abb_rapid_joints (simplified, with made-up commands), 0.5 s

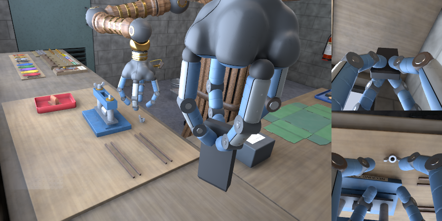R joints 15 78 -92 110 77 -92 46, 532 99 960, 1 -1 -100, 66 75 0, 63, tips 0 -41 179, 42 0 179, 0 41 179, -41 0 179. L joints 7 99 85 54 -94 -100 -91, 745 682 1192, 0 -1 -100, -88 47 0, 17, tips 0 18 178, 17 3 177, -4 -18 178, -19 -4 177. Torso joints 358. Base. Camera 990 857 1362, -56 -70 -44, -80 60 7
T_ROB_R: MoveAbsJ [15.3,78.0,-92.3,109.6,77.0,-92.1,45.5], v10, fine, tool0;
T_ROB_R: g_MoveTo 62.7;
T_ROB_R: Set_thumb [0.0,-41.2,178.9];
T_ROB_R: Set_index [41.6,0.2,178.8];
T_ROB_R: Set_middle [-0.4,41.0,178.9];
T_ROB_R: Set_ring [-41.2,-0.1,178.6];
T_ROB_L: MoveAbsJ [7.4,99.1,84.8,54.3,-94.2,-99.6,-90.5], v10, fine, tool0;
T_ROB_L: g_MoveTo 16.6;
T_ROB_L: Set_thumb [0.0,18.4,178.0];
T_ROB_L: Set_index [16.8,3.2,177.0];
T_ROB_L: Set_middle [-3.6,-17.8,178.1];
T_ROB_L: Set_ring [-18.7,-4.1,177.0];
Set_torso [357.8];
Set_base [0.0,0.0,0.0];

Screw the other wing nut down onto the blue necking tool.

T_ROB_R: MoveAbsJ [15.1,75.3,-95.6,109.2,73.6,-89.6,45.4], v100, fine, tool0;
T_ROB_R: g_MoveTo 63.1;
T_ROB_R: Set_thumb [0.0,-41.4,178.8];
T_ROB_R: Set_index [41.5,0.2,178.9];
T_ROB_R: Set_middle [-0.4,41.4,178.9];
T_ROB_R: Set_ring [-41.6,-0.1,178.7];
T_ROB_L: MoveAbsJ [7.4,99.2,84.8,54.3,-94.3,-99.7,-90.6], v10, fine, tool0;
T_ROB_L: g_MoveTo 1.9;
T_ROB_L: Set_thumb [-3.0,2.4,169.0];
T_ROB_L: Set_index [1.5,-10.6,167.9];
T_ROB_L: Set_middle [11.3,2.2,166.0];
T_ROB_L: Set_ring [-1.7,11.0,166.1];
Set_base [0.0,-0.1,0.0];
